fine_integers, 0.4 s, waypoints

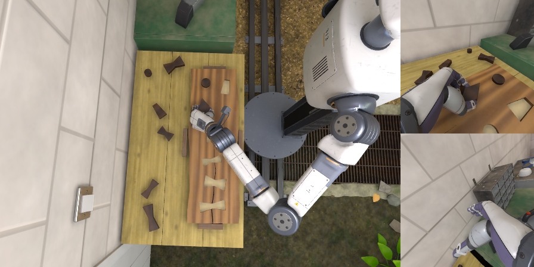R 535 -251 1281, 82 36 -45, 40 -92 1, 96, tips 15 -12 123, 21 106 124, 4 106 125, -13 107 122, -28 104 102. L 479 83 911, -15 -59 -79, -97 25 -1, 20, tips 18 -21 124, 17 -68 125, 7 -45 63, -10 -43 56, -22 -41 51. Base. Camera 492 375 1974, 0 -17 -98, -100 -3 1
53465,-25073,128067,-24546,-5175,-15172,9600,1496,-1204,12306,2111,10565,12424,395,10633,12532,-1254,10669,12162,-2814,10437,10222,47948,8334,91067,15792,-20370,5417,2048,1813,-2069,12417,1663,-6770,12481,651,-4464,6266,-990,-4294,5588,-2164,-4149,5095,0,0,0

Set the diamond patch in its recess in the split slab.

53738,-25071,127950,-24561,-5171,-15141,9600,1492,-1200,12307,2113,10562,12425,393,10631,12533,-1256,10665,12164,-2815,10434,10224,47981,8325,92052,15798,-20212,5170,2708,1864,-1502,12454,1693,-7217,12506,652,-4466,6257,-1002,-4322,5569,-2097,-4065,5162,2,-9,-1
